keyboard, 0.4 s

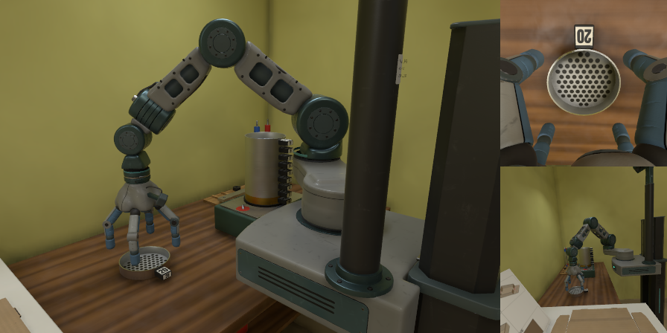R -264 406 790, 0 100 0, -100 0 -6, 138, tips 0 -79 157, 79 0 158, 0 79 158, -79 0 158. Base. Camera 478, 0 26 97, 100 0 0

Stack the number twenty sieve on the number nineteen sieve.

> d1 f27 s1 x1
